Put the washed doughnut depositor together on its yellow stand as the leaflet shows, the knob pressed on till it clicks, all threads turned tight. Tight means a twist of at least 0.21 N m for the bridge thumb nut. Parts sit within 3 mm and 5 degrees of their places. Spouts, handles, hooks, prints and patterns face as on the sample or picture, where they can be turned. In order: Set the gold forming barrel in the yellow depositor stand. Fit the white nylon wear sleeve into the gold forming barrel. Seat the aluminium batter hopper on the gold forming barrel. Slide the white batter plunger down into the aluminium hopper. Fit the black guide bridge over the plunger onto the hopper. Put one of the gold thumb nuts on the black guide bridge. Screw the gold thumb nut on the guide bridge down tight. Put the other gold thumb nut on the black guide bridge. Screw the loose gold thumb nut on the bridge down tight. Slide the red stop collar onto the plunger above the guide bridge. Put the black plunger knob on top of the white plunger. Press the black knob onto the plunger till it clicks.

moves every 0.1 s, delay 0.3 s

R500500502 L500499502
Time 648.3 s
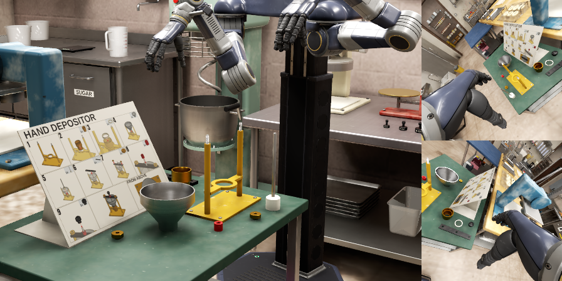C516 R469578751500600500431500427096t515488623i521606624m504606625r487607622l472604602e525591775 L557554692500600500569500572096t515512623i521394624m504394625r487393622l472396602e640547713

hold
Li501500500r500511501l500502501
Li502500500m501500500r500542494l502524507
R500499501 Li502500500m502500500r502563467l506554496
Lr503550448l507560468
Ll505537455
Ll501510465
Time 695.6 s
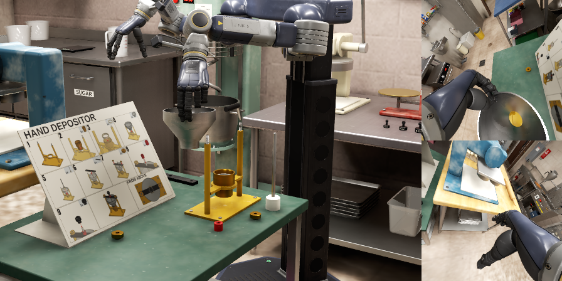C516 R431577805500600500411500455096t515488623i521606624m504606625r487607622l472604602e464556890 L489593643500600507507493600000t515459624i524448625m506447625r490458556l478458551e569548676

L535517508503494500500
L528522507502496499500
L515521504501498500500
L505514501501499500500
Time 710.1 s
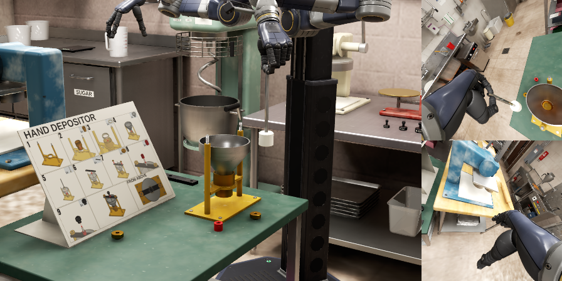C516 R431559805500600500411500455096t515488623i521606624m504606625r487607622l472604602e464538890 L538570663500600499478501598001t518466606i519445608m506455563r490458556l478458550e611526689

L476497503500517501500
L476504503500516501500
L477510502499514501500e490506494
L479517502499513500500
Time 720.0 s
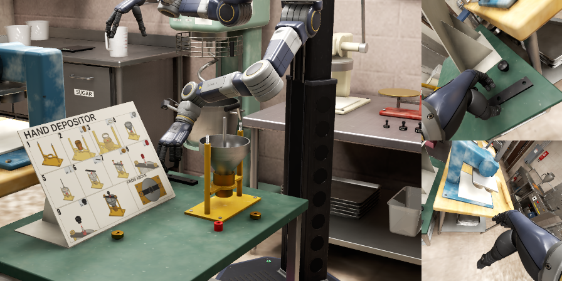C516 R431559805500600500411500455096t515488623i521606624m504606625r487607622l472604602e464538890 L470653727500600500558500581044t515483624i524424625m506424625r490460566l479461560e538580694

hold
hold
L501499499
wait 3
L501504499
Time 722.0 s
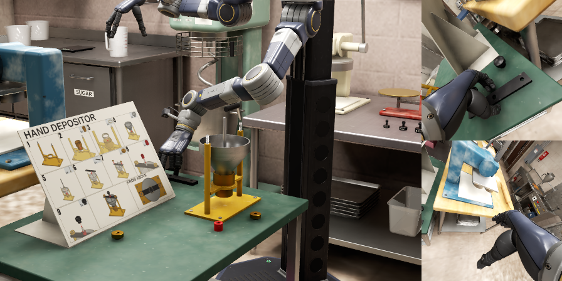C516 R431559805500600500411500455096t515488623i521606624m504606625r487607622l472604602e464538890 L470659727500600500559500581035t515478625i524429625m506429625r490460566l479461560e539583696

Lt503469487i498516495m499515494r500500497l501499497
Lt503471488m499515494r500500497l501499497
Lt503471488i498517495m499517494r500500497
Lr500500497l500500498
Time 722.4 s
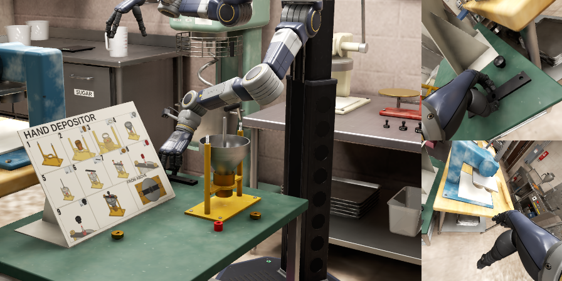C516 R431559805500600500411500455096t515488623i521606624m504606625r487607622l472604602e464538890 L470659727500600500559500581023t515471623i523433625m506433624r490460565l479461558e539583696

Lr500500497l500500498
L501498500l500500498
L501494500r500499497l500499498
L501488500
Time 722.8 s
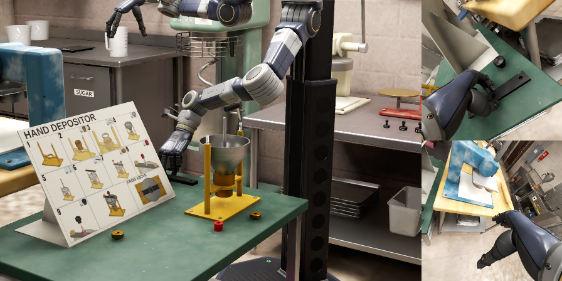C516 R431559805500600500411500455096t515488623i521606624m504606625r487607622l472604602e464538890 L470659727500600500559500581022t515471624i523433625m506434625r490460560l479460555e539583696

L501482499e500491494
L502476497500502500500r499499499l500499498e501487491
L503466492500504500500e505482486
L504459487500505500500e510477481
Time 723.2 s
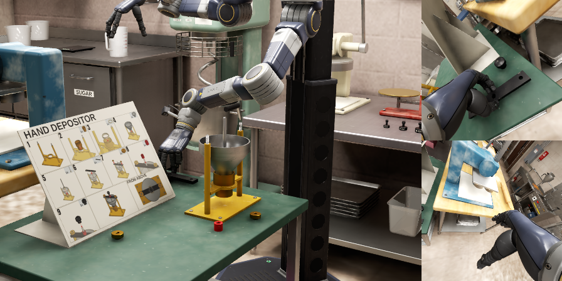C516 R431559805500600500411500455096t515488623i521606624m504606625r487607622l472604602e464538890 L470657727500600500559500581022t515471624i523433625m506434625r490459558l479459552e539582695

L504462483500506501500r500499499e514476481
L505470481500509500500e518477482
L505476481500513500500e523476482
L505479481500516500500e526475483
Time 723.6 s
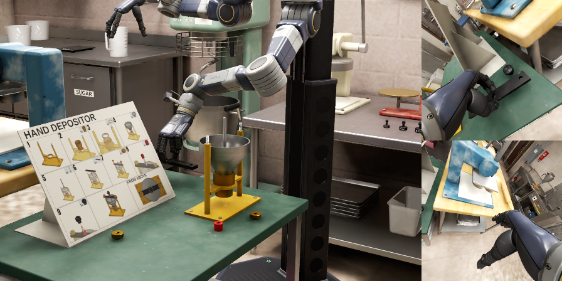C516 R431559805500600500411500455096t515488623i521606624m504606625r487607622l472604602e464538890 L471641723500600500564501577022t515471624i523433625m506434625r490458557l478458551e543572687

L506480479500518500500e529473484
L506480476500518500500e531473486
L507481474500516501500e531472489
L507481474500515501500
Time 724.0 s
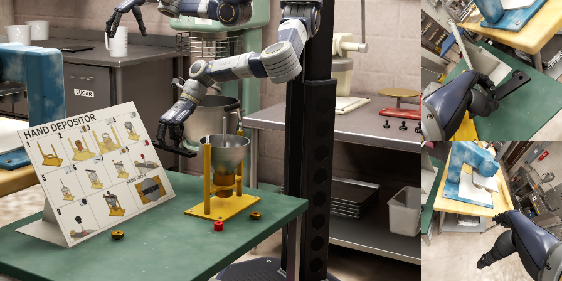C516 R431559805500600500411500455096t515488623i521606624m504606625r487607622l472604602e464538890 L473631714500600499578501562022t515471624i523434625m506434625r490458556l478458550e554561680

L509481472500517500500
L512479470501518500500
L515478470500519500500
L516477472500519500500
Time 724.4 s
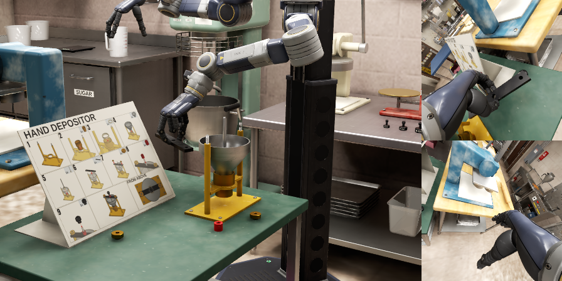C516 R431559805500600500411500455096t515488623i521606624m504606625r487607622l472604602e464538890 L475624704499600499590501544022t515471624i523434625m506434625r490458556l478458550e564551676

L517478474500518500500
L518479476500517500500t502470488r500499500
L520479478500517500500e533515504
L523478479500519501500e535528505
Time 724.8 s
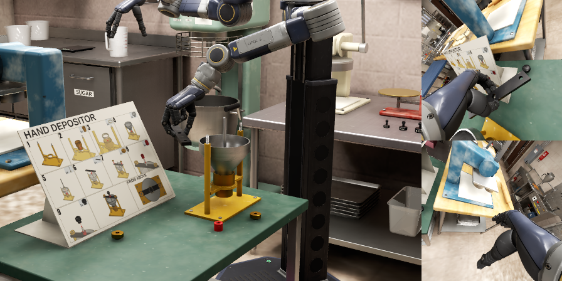C516 R431559805500600500411500455096t515488623i521606624m504606625r487607622l472604602e464538890 L481615691500600500598500518022t515471624i523434625m506434625r490458556l478458550e577534676

L525479481501519501500e528524505
L524480484500517500500
L523483486500517500500
L522485487500517500500
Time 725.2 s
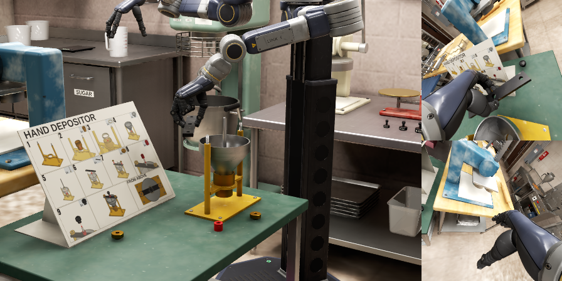C516 R431559805500600500411500455096t515488623i521606624m504606625r487607622l472604602e464538890 L489606681499600500600501492022t515471624i523434625m506434625r490457556l478458550e591536678

L520485487500518500500
L518487489500518499500
L518489490500516500500
L519490489500513500500e499497499
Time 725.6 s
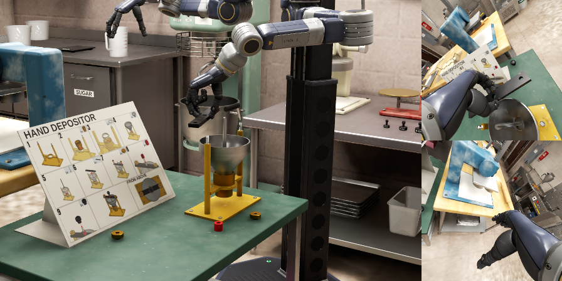C516 R431559805500600500411500455096t515488623i521606624m504606625r487607622l472604602e464537890 L500597673498600501593502464022t515471624i523434625m506434625r490457556l478458550e598543680

L518494489500508500500
L516498491500504500500
L511500495
hold
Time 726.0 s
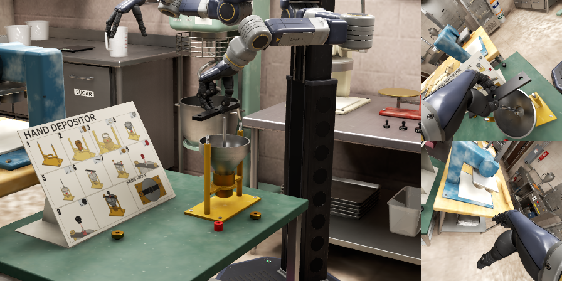C516 R431559805500600500411500455096t515488623i521606624m504606625r487607622l472604602e464538890 L507593668498600501584502446022t515471624i523434625m506434625r490457556l478458550e598543680

L501500500499500499500
hold
hold
L501501502500499500500
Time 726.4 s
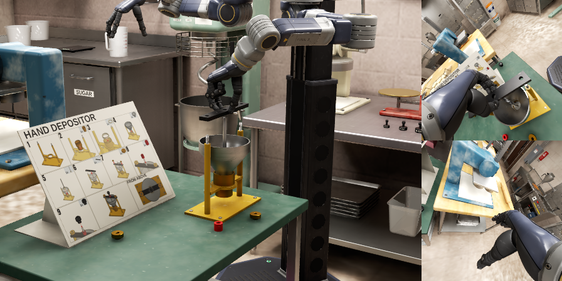C516 R431559805500600500411500455096t515488623i521606624m504606625r487607622l472604602e464538890 L511593665498600501582502443022t515471624i523434625m506434625r490457556l478458550e600544681

L501505502499498500500
L501507502
L501507501
L501507501
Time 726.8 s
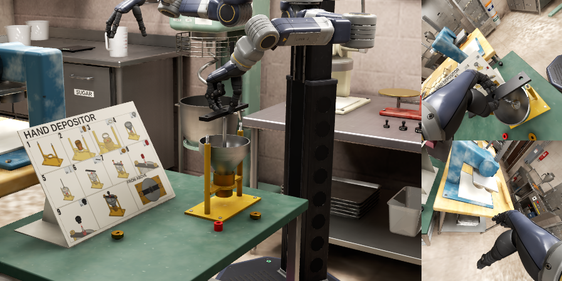C516 R431559805500600500411500455096t515488623i521606624m504606625r487607622l472604602e464538890 L511594665499600501582501443022t515471624i523434625m506434625r490457556l478458550e600544681

L500508501
L500510501
L501511501e499504500
L501510501e499504500
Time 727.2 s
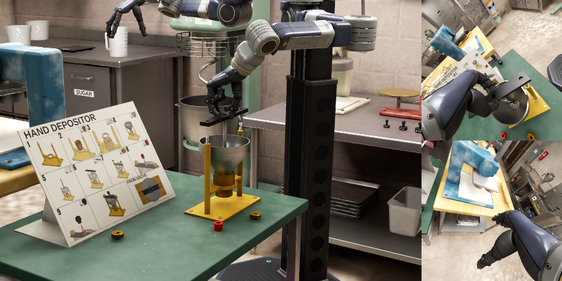C516 R431559805500600500411500455096t515488623i521606624m504606625r487607622l472604602e464538890 L511597665499600500583501444022t515471624i523434625m506434625r490457556l478458550e600546681

L501508501e499504500
L500507501e499504500
L500507501e499503500
L501509501e499505500
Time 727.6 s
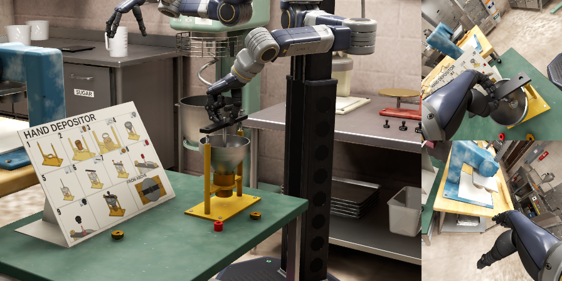C516 R431559805500600500411500455096t515488623i521606624m504606625r487607622l472604602e464538890 L511602665499600500583501444022t515471624i523434625m506434625r490457556l478458550e600548681

L501512501e499505500
L501511501
L501507501
L501504501
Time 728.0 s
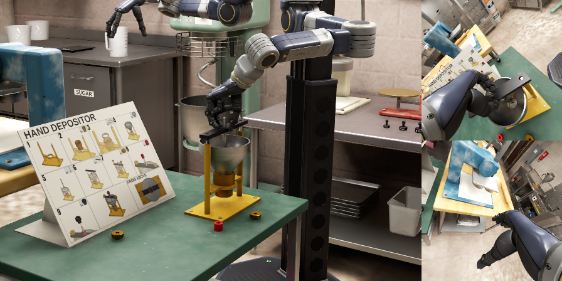C516 R431559805500600500411500455096t515488623i521606624m504606625r487607622l472604602e464538890 L511606665499600500583501444022t515471624i523434625m506434625r490457556l478458550e600550682

hold
hold
hold
hold
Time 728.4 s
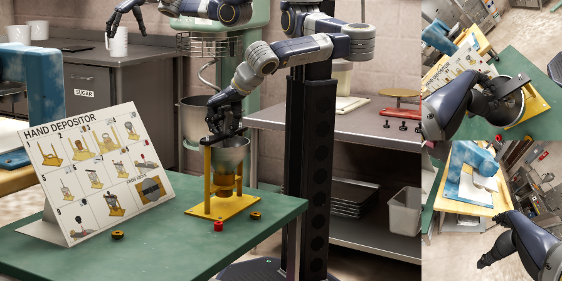C516 R431559805500600500411500455096t515488623i521606624m504606625r487607622l472604602e464538890 L511610666499600500583501444022t515471624i523434625m506434625r490457556l478458550e600551682

Lt502473490i499514496m499515493
Lt501487496i500506498m500507497
Lt500501500i500499500m501500500
Lt500501500i499498500m500498500
Lt500502500i499497500m500497500
Lt500503500i500496500m500496500
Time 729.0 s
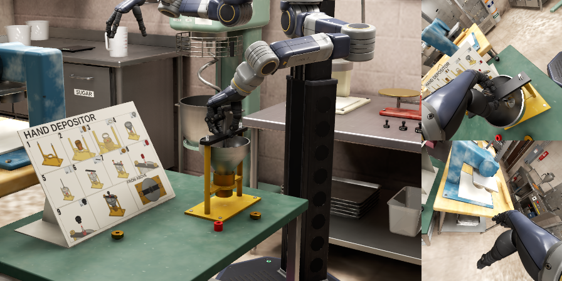C516 R431559805500600500411500455096t515488623i521606624m504606625r487607622l472604602e464538890 L511610666499600500583501444023t515472624i524433625m506434625r490457556l478458550e600552682

Lt500508500i500493500m500494500r500501502l500501501
Li501496500r500502506l501502505
Lr500501504l500502504
Lr500503504l500500504
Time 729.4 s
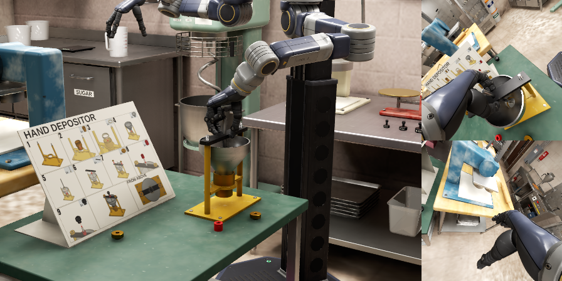C516 R431559805500600500411500455096t515488623i521606624m504606625r487607622l472604602e464538890 L511610665499600500583501444033t515476624i523428625m506428625r490457556l478458551e600552682

Lr500502504l500501504
L500494501l501501504
L500487501
L501482501r500499502
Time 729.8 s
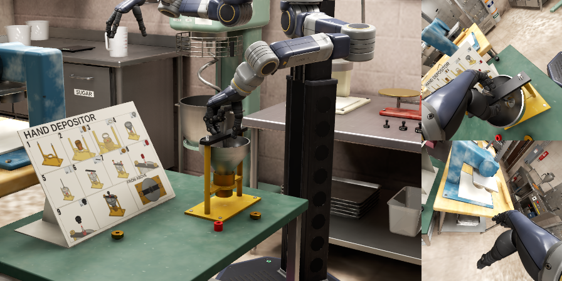C516 R431559805500600500411500455096t515488623i521606624m504606625r487607622l472604602e464538890 L511610666499600500583501444041t515481624i524426625m506426625r490460563l478460556e600552682

L501480501l500500501
L501479501
L501479501e499489499
L502477500e500485499
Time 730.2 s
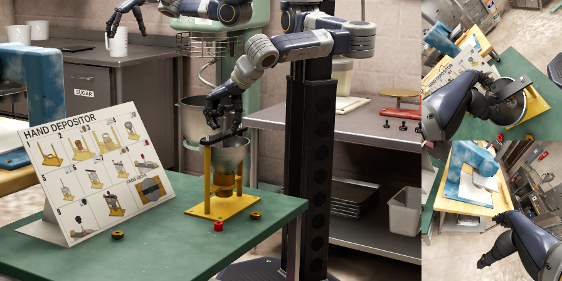C516 R431559805500600500411500455096t515488623i521606624m504606625r487607622l472604602e464538890 L511603665499600500583501444041t515481624i524426625m506425625r490460566l479461559e600549681

L503476499500499501500t500502500i500498500m500498500e501486500
L510481491500497500500
L519489481500495500500
L525502476500491500500
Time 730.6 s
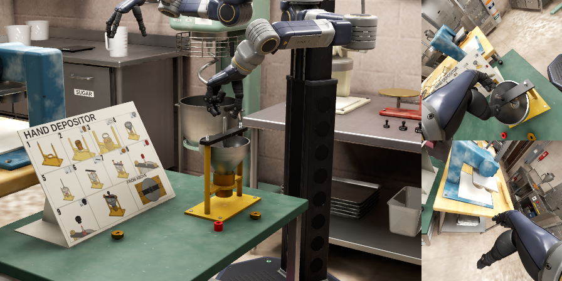C516 R431559805500600500411500455096t515488623i521606624m504606625r487607622l472604602e464538890 L511595665499600500583501444041t515481624i524426625m506425625r490460566l479461560e601545681

L526510474500486500500e516503508
L525515476500486499500e513503507
L522516478500488499500e510506506
L521520479500489500500e509510506
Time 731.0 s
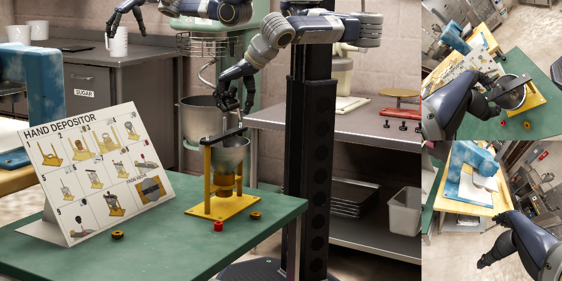C516 R431559805500600500411500455096t515488623i521606624m504606625r487607622l472604602e464538890 L521593655499600500590501457044t515483624i524424625m506424625r490460566l479461560e607544684

L522525479500489500500
L520534481500487499500
L517542484500485499500e506519506
L512548489499488500500e503523506
